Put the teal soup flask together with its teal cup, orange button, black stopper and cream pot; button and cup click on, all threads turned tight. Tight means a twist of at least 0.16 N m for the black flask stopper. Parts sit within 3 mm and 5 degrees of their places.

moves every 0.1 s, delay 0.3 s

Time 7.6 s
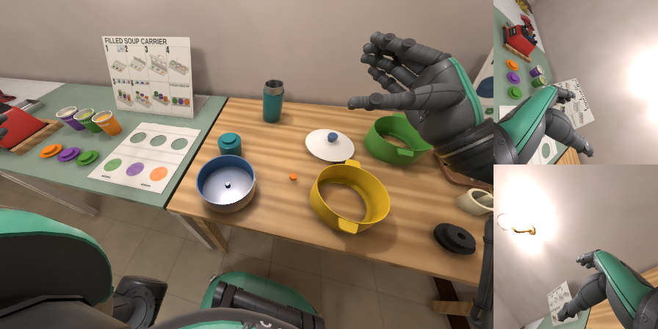C553 R543529309411492545545468583096t515488623i521606624m504606625r487607622l472604602e577602207 L392535304559484579579492439096t515512623i521394624m504394625r487393622l472396602e441606243 E517541

hold
hold
hold
hold
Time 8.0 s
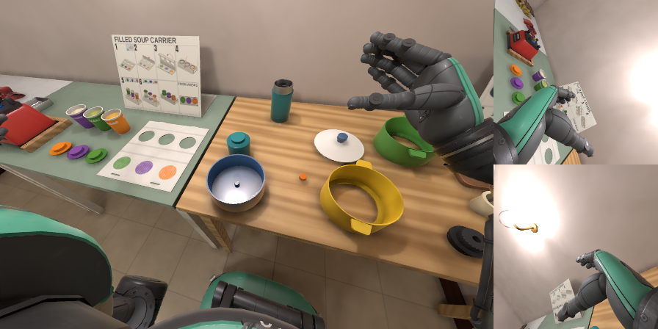C553 R543529309411492545545468583096t515488623i521606624m504606625r487607622l472604602e576602208 L392535304559484579579492439096t515512623i521394624m504394625r487393622l472396602e439606242 E517541

hold
hold
hold
hold
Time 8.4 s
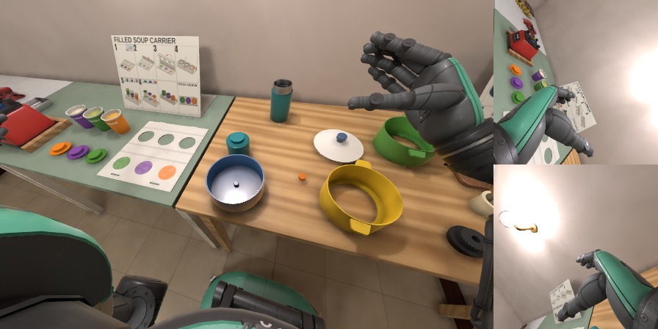C553 R543529309411492545545468583096t515488623i521606624m504606625r487607622l472604602e576602208 L392535304559484579579492439096t515512623i521394624m504394625r487393622l472396602e439606243 E517541

Li501500500r500507501l500501500
Li502500500m501500500r500533498l502518507
Lm502500500r502561474l505549500
Li502500500r502555453l507562474
Lr504530452l505543455
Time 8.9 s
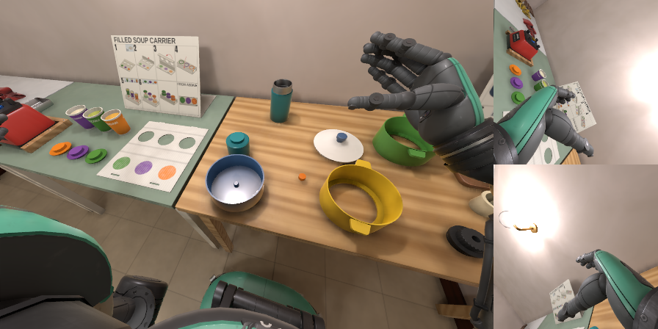C553 R543529309411492545545468583096t515488623i521606624m504606625r487607622l472604602e575602208 L392534304559484579579492439096t515512623i522395624m504394625r487398622l472397603e438606243 E517541

Lr502507473l503515461
Lr500501491l501500480
Lr500500494
Ll501500497
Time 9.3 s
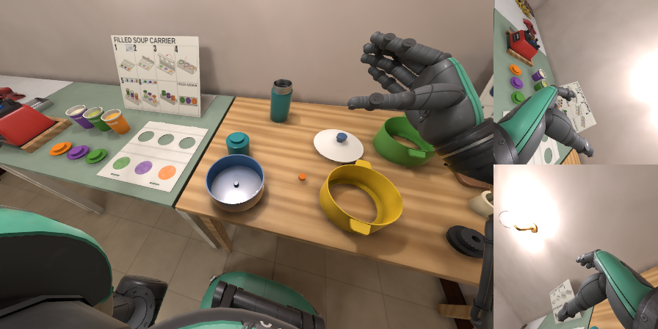C553 R543529309411492545545468583096t515488623i521606624m504606625r487607622l472604602e575602208 L392534304559484579579492439096t515512623i524395624m506394625r490459579l478461581e438606243 E517541

Ri501500500r500494501l500499500 Lr500500498
Ri502500500m501500500r500467498l502482507 Lr500500499l500500499
Rm502500500r502438474l505451500
Ri502500500m502500500r502445453l507438474
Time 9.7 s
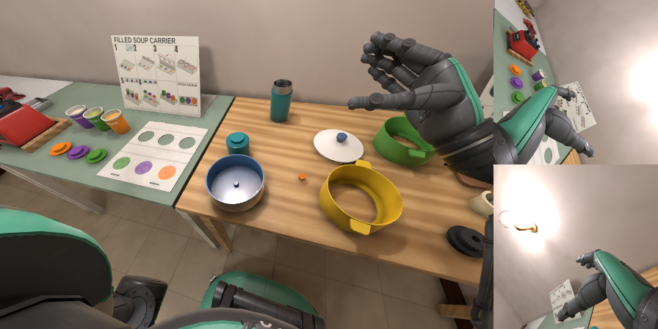C553 R543529309411492545545468583096t515488623i521606624m504606625r487607622l472604602e575602208 L392534304559484579579492439096t515512623i524395624m506394625r490460567l479461561e438606243 E517541

Rr503470452l505457455
Rl503484459
Rl501499482
Rl501500497
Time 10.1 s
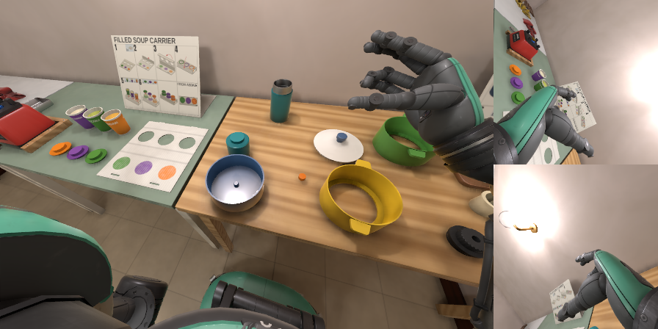C553 R543529309411492545545468583096t515488623i524605624m506606625r490542587l478544591e575602208 L392534304559484579579493439096t515512623i524395624m506394625r490460566l479461560e438606243 E517541

Rr500500498l501500498 E493499
E472497
Rr500500498l500500498 E444495
Rr500500498l500500499 E424493
